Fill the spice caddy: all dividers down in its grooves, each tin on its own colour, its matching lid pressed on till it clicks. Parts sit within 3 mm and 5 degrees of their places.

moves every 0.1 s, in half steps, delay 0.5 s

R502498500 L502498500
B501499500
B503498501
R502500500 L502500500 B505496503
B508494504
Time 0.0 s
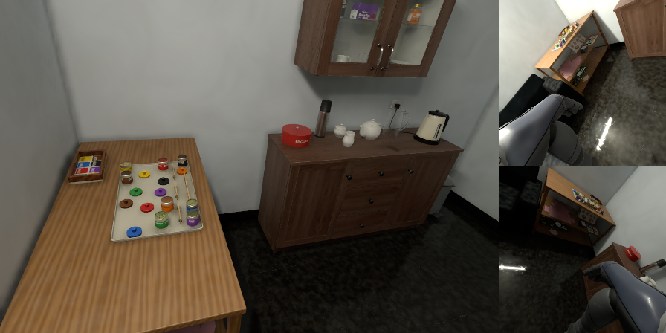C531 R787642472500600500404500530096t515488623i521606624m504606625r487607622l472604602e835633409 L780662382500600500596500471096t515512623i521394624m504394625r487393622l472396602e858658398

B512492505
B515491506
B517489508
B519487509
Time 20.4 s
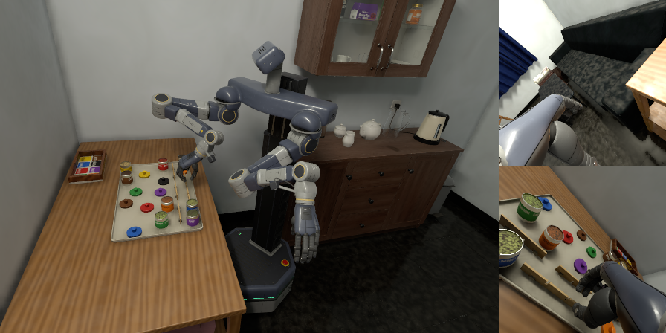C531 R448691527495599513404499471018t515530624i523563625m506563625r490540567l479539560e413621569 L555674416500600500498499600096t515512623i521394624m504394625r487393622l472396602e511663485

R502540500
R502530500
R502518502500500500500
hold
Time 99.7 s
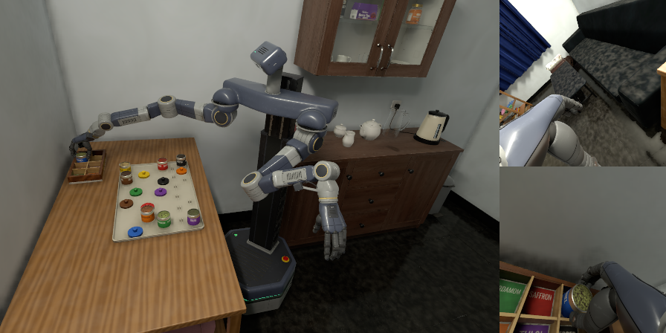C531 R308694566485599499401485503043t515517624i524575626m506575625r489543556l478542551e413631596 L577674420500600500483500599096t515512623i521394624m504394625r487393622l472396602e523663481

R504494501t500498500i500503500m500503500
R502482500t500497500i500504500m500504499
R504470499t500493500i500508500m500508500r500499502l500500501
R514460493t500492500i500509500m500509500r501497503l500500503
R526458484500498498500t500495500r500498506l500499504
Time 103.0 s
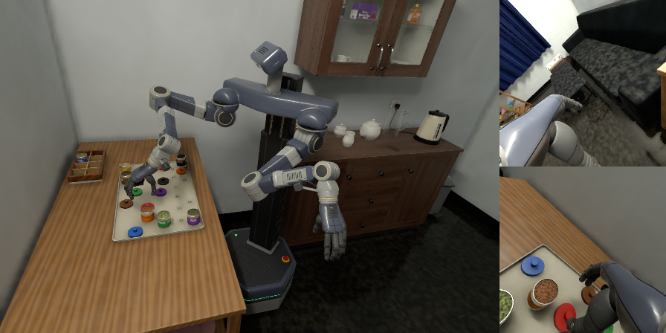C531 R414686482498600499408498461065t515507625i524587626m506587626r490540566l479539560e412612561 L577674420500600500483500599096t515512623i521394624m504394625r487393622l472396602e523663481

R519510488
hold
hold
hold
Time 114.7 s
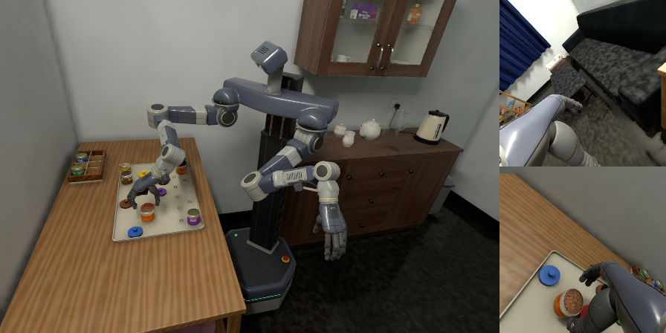C531 R417689473500600500403500477066t514506625i524587626m506587626r490540566l478539559e413627551 L577674420500600500483499599096t515512623i521394624m504394625r487393622l472396602e523663481

R500498502
hold
R500498502
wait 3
R504514501t501504500i500496500m500495500
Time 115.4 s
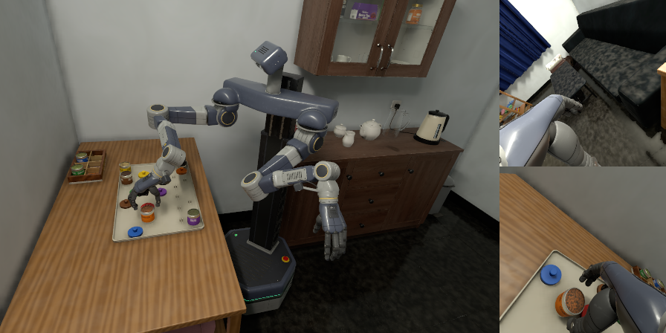C531 R417689473500600500403500477066t514506625i524587626m506587626r490540566l478539559e413627551 L577674420500600500483499599096t515512623i521394624m504394625r487393622l472396602e523663481

R506530501e502510492
R504532501i500496500m500495500
R502524500t500504500i500496500m500495500
R502512500t500504500i500495500m500494500
Rm500494500
Rt500504500i500495500m500494500
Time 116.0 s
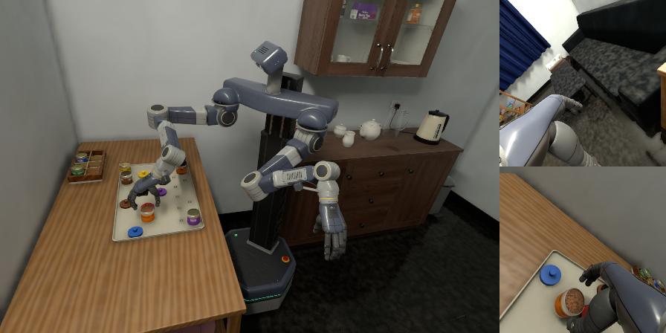C531 R417691473500600500403500477062t515508625i524585626m506585626r490540566l478539559e413628551 L577674420499600500483500599096t515512623i521394624m504394625r487393622l472396602e523664481

Rt500504500i500495500m500494500
Rt500504500i500494500m500494500
Rt500499500i500494500m500499499
Rt500501500i500499500m500498499
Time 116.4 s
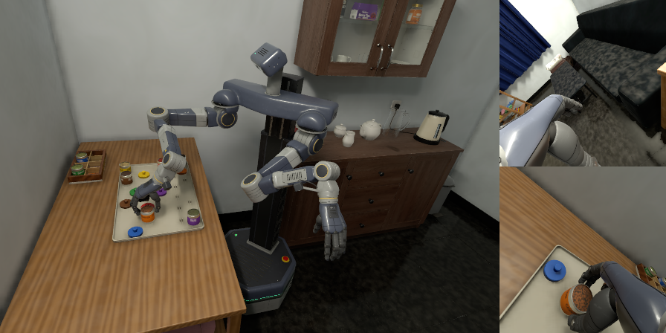C531 R417696473500600500403500477052t515512625i524580626m506579626r490540566l478539559e413630551 L577674420500600500483499599096t515512623i521394624m504394625r487393622l472396602e523664481

Rt500508499i500497499m500495498r500500499
Rt501516498i499495499m500492498r500500497l501500498
R500496502t501520496i499492498m500491497
R491480510500502500500t501519497r500500497l501501497
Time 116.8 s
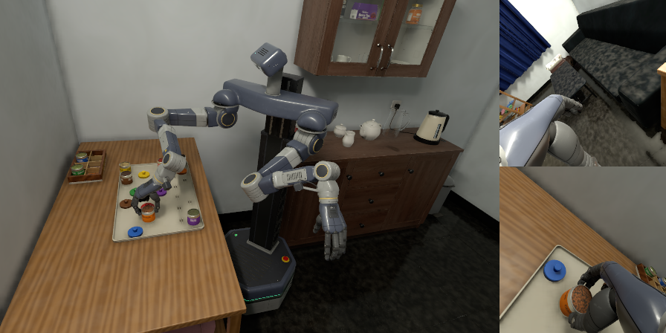C531 R417696473500600500403500477045t515514625i524574626m506574626r490540566l478539559e413630551 L577674420500600500483499599096t515512623i521394624m504394625r487393622l472396602e523664481

R481460520500506500500t501519497i499491498m500490497r500500497
R458454537500514500500l501500498
R435458557500522500500r500500497l500500498e488476551
R422466568500524500500e490476559 Le502494509
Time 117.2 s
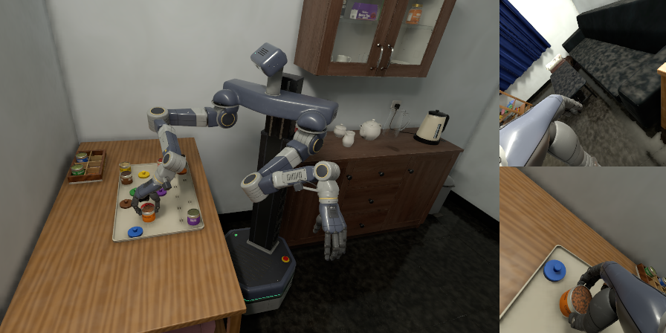C531 R417696473500600500403500477043t516515624i524573625m506573625r490540564l479539558e413630551 L577674420500600500483499599096t515512623i521394624m504394625r487393622l472396602e523664481

R419476571500526500500r500501497l500500498e493482562
R417484571500526500500e496492559
R416484568501526502500r500501498l500501498e499492549
R417484571501526502500e501492549
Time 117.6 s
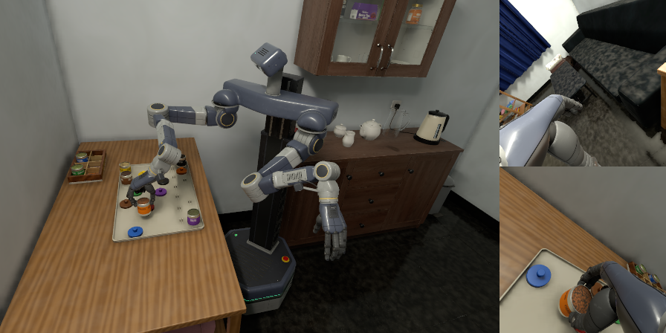C531 R408687480500600500401500487043t516515624i524573625m506573625r490540561l479540555e411625559 L577674420500600501483499599096t515512623i521394624m504394625r487393622l472396602e523663481

R419488573500526500500e502496544
R417486573500528500500t500519497r500501499l500501499e503494538
R417486571500528500500e503496530
R417486571500526502500e504500528
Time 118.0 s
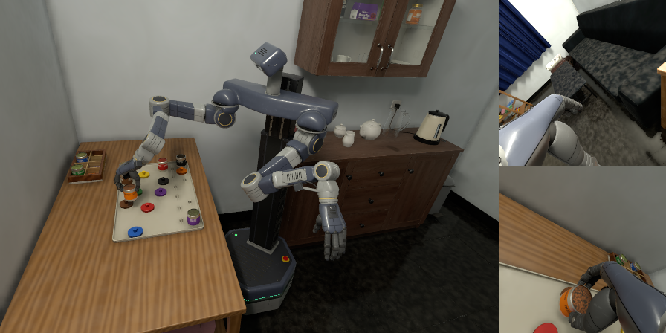C531 R389683495500600500400500507043t516515624i524573625m506573625r490541558l479540553e410622572 L577673420500600500483500599096t515512623i521394624m504394625r487393622l472396602e523663481

R419486571500526502500t501519497r499501499l500501499e503500521
R419486571502526500500e503498513
R417484571502526500500e500498500
R417484571500526502500e499498496
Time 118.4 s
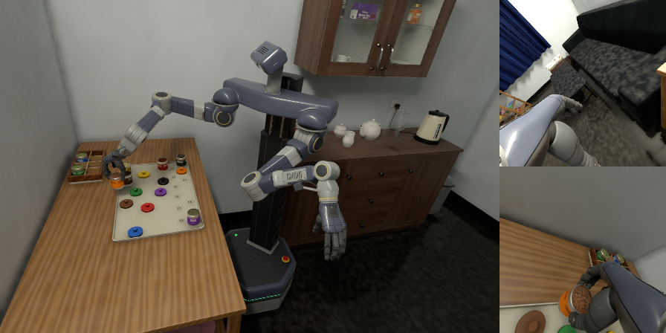C531 R370681511500600500404500527043t515515624i524573625m506573625r490542557l478541552e410621581 L577674420500600500483500599096t515512623i521394624m504394625r487393622l472396602e523663481

R420488569500526502500e498502489
R425502566500524502500e496508481
R435516559500522502500
R460530538502514500500
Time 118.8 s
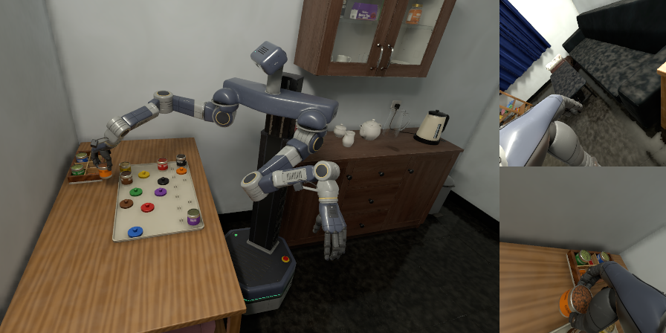C531 R351678526501600500411500546043t515515624i524573625m506573625r490543556l478542551e411621585 L577674420500600500483500599096t515512623i521394624m504394625r487393622l472396602e523663481

R484536515502506500500
R500524502
R502506500
R504498499500500502500
